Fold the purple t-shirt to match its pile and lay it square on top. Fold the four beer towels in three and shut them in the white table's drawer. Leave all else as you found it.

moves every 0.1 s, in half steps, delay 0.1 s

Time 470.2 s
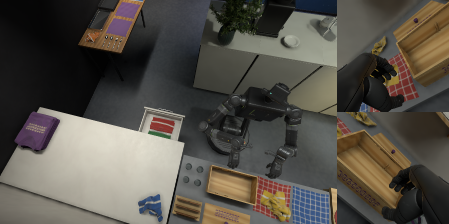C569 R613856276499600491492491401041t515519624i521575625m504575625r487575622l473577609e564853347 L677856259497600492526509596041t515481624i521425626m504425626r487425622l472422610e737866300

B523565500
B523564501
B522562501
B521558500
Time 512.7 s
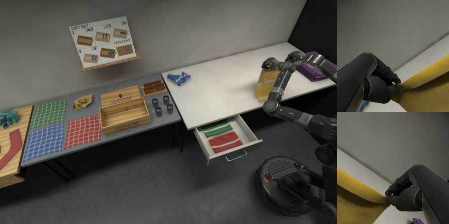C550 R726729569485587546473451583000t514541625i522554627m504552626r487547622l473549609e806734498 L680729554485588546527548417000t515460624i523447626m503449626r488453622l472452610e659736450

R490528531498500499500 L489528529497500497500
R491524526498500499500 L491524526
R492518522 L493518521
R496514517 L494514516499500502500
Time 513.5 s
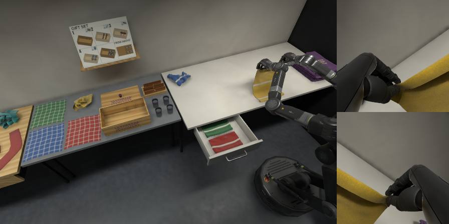C550 R723739579486589544472454585000t514541625i522554627m504552626r487547622l473549609e800734497 L676739564486589543527546415000t515460624i523447626m503449626r488453622l472452610e663736453

R500498497
hold
hold
hold
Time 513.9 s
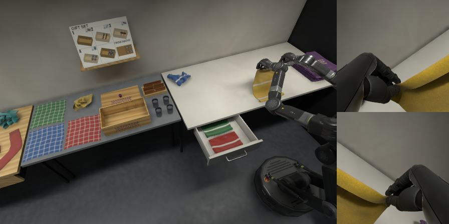C550 R723739579486589543472454585000t514541625i522554627m504552626r487547622l473549609e800734497 L676739564486589543527546415000t515460624i523447626m503449626r488453622l472452610e663736453

L500498497
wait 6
R501496496 L501498496
R502496494 L502498494 B502500500
R504498493 L502498491 B503500500
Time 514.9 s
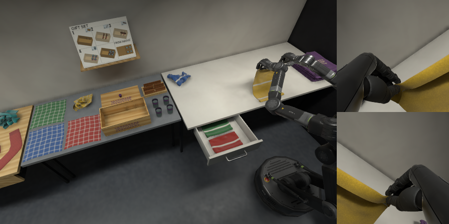C550 R723739579486589543472454585000t514541625i522554627m504552626r487547622l473549609e800734497 L676739564486589543527546415000t515460624i523447626m503449626r488453622l472452610e663736453

R504500493 L502498491498500499500 B504500500
R503498490 L502498488 B505500500
R504496485 L504496485 B506500500
R504498483 L506496484 B506500500
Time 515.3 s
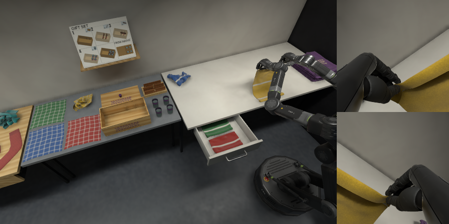C550 R723739579486589543473454585000t514541625i522554627m504552626r487547622l473549609e800735499 L676739564486589543528545415000t515460624i523447626m503449626r488453622l472452610e662737454

R504498483e513500500 L506498484 B507500500
R507496479 L505498481 B508500500
R508496481 L507498479 B509500500
R507498479 L506498477e489504491 B510500500
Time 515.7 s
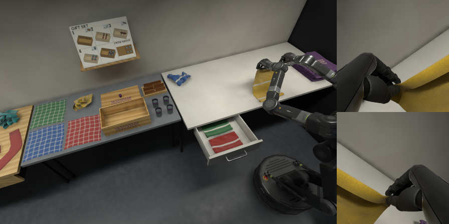C550 R723739579486589544473454585000t514541625i522554627m504552626r487547622l473549609e802736502 L676739564486589543528545415000t515460624i523447626m503449626r488453622l472452610e660738455

R506496477 L508496475e488504490 B511500500
R508498475 L508498475e489506491 B512500500
R509500474 L509498474 B512500500
R510498472 L509498474 B513500500
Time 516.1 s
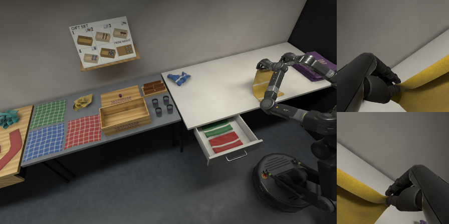C550 R723739579486589544472454585000t514541625i522554627m504553626r487547622l473549609e803738505 L676739564486589543528545415000t515460624i523447626m503449626r488453622l472452610e656740458

R510496469 L509498471 B513500500
R510498469 L510498469 B514500500
R510500469 L510498469 B515500500
R510498469 L510498469 B515500500
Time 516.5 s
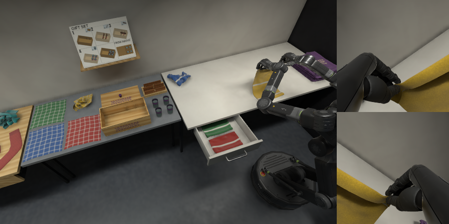C550 R723739579486589544473454585000t514541625i522554627m504552626r487547622l473549609e804740510 L676739564486589543528545415000t515460624i523447626m503449626r488453622l472452610e653742461

R510498466 L511498468 B515500500
R511498465 L511498465 B516500499
R511496465 L512496463 B517500499
R511496465 L511498465 B517500500
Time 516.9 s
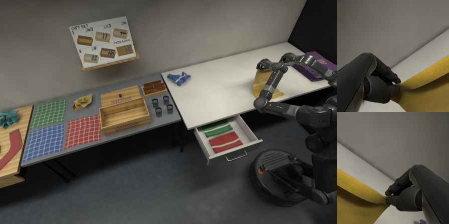C550 R723739579486589544473454585000t514541625i522554627m504552626r487547622l473549609e805742515 L677739564486589543528545415000t515460624i523447626m503449626r488453622l472452610e649744465

R511498465 L510498466 B516500500
R512498463 L512498463 B516501500
R512496463e517502496 L513496462 B517501500
R509498464 L511496462 B517500500
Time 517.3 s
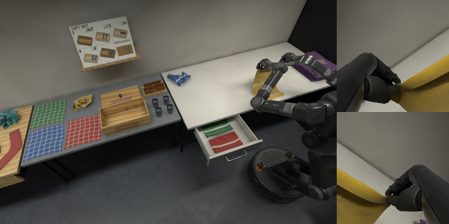C550 R723739579486589544473454585000t514541625i522554627m504552626r487547622l473549609e806744521 L677739564486589543527545415000t515460624i523447626m503449626r488453622l472452610e645747469

R511500465 L510498466 B517500500
R514500465 L511500465e490504490 B517500500
R511496465 L511498465e490502490 B517500500
R509496464 L512498463e494506492 B517500500
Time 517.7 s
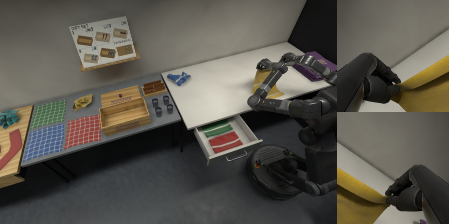C550 R723739579486589544473454585000t514541625i522554627m504553626r487547622l473549609e806745527 L676739564486589543528545415000t515460624i523447626m503449626r488453622l472452610e642748474

R511498465 L511498465e496508492 B516500500
R511500465 L510498466e496506492 B516500500
R512498466 L511496465 B516500500
R511498468 L512498466 B515500500
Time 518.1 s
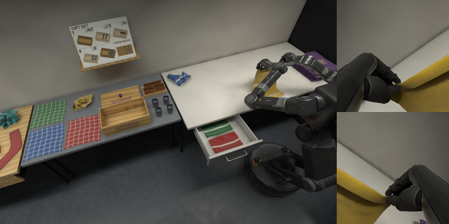C550 R723739579486589544473454585000t514541625i522554627m504553626r487547622l473549609e806746533 L676739564486589543528545415000t515460624i523447626m503449626r488453622l472452610e638749479

R510498469 L510500469 B514500500
R508496468 L510498469 B514500500
R509498471 L509498471 B514500500
R509498471 L509498471 B514501500
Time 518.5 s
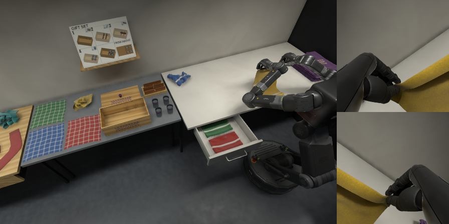C550 R723739579486589544473454585000t514541625i522554627m504553626r487547622l473549609e805747538 L677739564486589543527545415000t515460624i523447626m503449626r488453622l472452610e636751484

R509498474 L509498474 B513501500
R508498475 L508498475 B512500500
R509498474 L509496474 B511500500
R509498476e504498501 L509496476 B510500499
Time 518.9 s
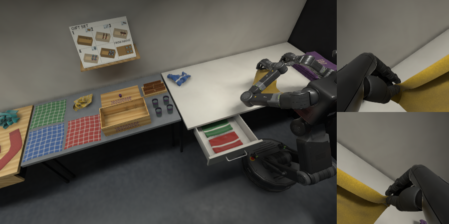C550 R723739579486589544473454585000t514541625i522554627m504553626r487547622l473549609e804748543 L676739564486589543528545415000t515460624i523447626m503449626r488453622l472452610e634752488

R508498478e504496501 L508498478 B509500499
R505498481 L505498481 B509500500
R504498483 L504498483 B508500500
R503498484 L503498484 B507500500
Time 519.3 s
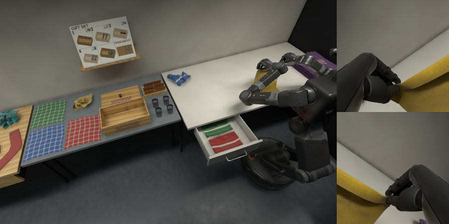C550 R723739579486589544473454585000t514541625i522554627m504553626r487547622l473549609e804748547 L677739564486589543527545415000t515460624i523447626m503449626r488453622l472452610e633753492

R504498485 L504498485 B506500500
R504498485 L504498485 B505500500
R503498490 L503498490 B504500500
R502496491 L502496491 B503500500
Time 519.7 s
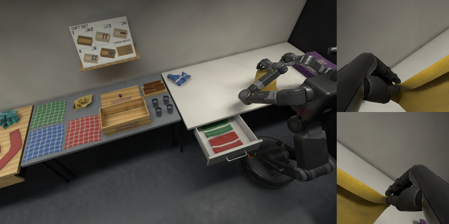C550 R723739579486589543473454585000t514541625i522554627m504553626r487547622l473549609e803749549 L677739564486589543527545415000t515460624i523447626m503449626r488453622l472452610e632753494

L502498494 B502500500
R501498496 L501498496
hold
hold
